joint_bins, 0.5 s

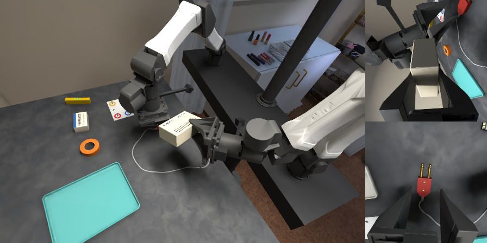R joints 34 53 61 70 86 37, 394 -30 55, -9 2 -100, 7 100 2, 51. L joints 15 -3 164 -57 64 71, 362 103 169, 73 -65 -21, -1 30 -95, 40. Camera 569 392 601, -33 -56 -76, -92 37 13

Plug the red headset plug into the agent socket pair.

128 132 127 127 128 128 173 128 128 128 128 128 128 119
